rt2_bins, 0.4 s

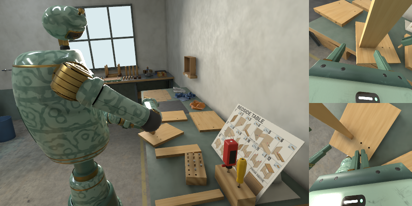R 447 77 927, 25 34 -91, 80 -60 0, 6. L 387 224 903, 88 0 -48, 0 -100 0, 86. Base. Camera 47 -849 1443, 38 86 -32, 90 -42 -7

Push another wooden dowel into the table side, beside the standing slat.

0 128 128 128 128 128 128 255 128 128 128 128 128 128 56 131 170 112
